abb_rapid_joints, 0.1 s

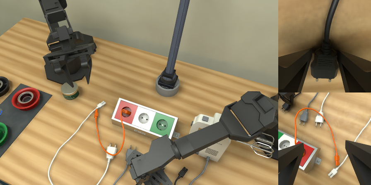R joints 50 -23 114 0 58 -155, 281 -209 243, 32 39 -86, 45 -87 -22, 48. L joints 47 50 53 8 94 -154, 384 85 14, -30 11 -95, -35 -94 0, 29. Camera 652 152 788, -58 -25 -78, -39 92 -1
T_ROB_R: MoveAbsJ [49.7,-22.7,114.4,0.1,58.0,-154.8], vmax, fine, tool0;
T_ROB_R: g_MoveTo 48.3;
T_ROB_L: MoveAbsJ [46.7,50.2,52.7,8.1,94.0,-154.5], vmax, fine, tool0;
T_ROB_L: g_MoveTo 29.4;

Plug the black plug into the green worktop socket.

T_ROB_R: g_MoveTo 48.1;
T_ROB_L: MoveAbsJ [46.9,50.3,52.3,8.1,93.9,-154.4], vmax, fine, tool0;
T_ROB_L: g_MoveTo 21.1;
